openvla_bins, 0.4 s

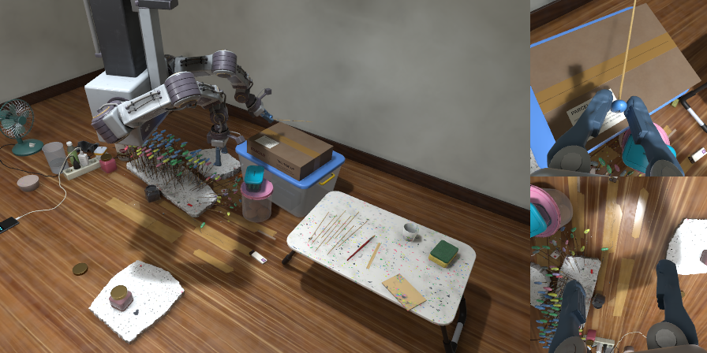R -163 -74 1454, -2 80 60, -18 59 -79, 72. L 21 -266 1776, 67 50 54, 10 66 -74, 13. Base. Camera 1306, 2 -80 -60

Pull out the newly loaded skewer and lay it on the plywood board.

128 128 128 128 128 128 255 128 128 128 128 128 128 31 170 123 104
